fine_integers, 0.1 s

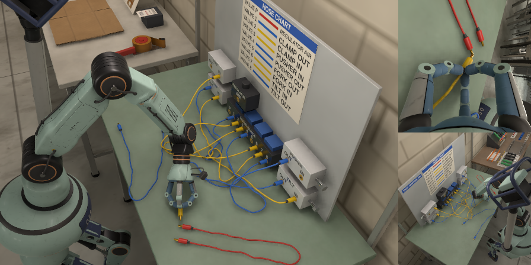R 391 -65 29, -4 -73 -68, -89 -28 36, 6, tips 0 -11 132, 10 4 131, -9 6 133. Base. Camera 447 -811 1105, 1 72 -70, 100 -2 0
39057,-6487,2882,20130,-12610,4964,597,0,-1148,13202,1004,432,13144,-876,587,13273,0,0,0

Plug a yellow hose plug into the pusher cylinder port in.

40280,-6616,3958,20563,-12525,5434,0,0,-620,12853,435,269,12747,-258,41,12784,-3,0,1
